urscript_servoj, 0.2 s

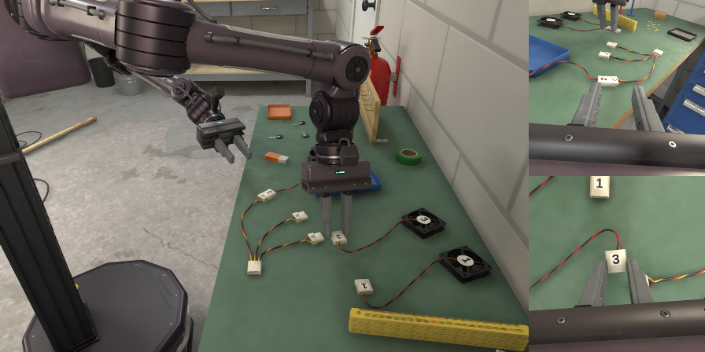R joints 80 80 -95 71 -82 -15 17, 367 -647 44, -17 -29 -94, -91 42 3, 22. L joints 45 1 -87 74 -14 10 -134, 357 -335 62, -7 -98 -21, -100 5 9, 35. Torso joints 725. Camera -35 -1025 491, 47 71 -52, 82 -57 -3
servoj([1.3926, 1.3966, -1.6628, 1.2430, -1.4347, -0.2658, 0.3003]) # right
rq_move(203) # right
servoj([0.7872, 0.0118, -1.5209, 1.2943, -0.2504, 0.1807, -2.3382]) # left
rq_move(175) # left
set_torso([0.725])

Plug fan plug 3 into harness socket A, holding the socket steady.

servoj([1.5642, 1.3817, -1.8451, 1.2522, -1.4671, -0.1752, 0.0803]) # right
rq_move(255) # right
servoj([0.7871, 0.0116, -1.5200, 1.2933, -0.2514, 0.1808, -2.3381]) # left
